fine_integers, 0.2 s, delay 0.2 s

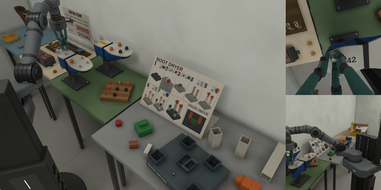R 607 -263 245, -1 0 -100, -43 -90 1, 21. Base. Camera -900 -469 992, 75 -16 -65, -24 -97 -4
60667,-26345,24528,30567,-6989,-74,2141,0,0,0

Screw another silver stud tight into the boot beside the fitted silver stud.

60625,-26432,24528,30538,-7122,-77,3639,-6,5,0
